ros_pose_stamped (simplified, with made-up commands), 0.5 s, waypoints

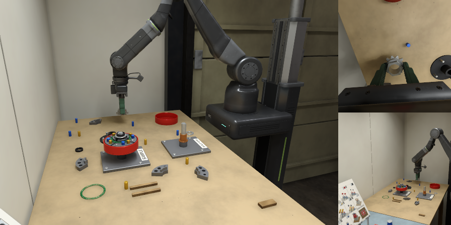R 569 -169 69, 0 0 -100, 7 100 0, 41. Base. Camera 691 882 395, -30 -90 -31, -95 31 1
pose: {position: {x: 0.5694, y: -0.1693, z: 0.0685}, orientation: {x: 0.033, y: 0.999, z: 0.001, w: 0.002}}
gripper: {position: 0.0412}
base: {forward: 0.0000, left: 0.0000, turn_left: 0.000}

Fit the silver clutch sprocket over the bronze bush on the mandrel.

pose: {position: {x: 0.4817, y: -0.0105, z: 0.1084}, orientation: {x: -0.073, y: 0.997, z: -0.001, w: 0.002}}
gripper: {position: 0.0313}
base: {forward: 0.0001, left: -0.0001, turn_left: 0.001}
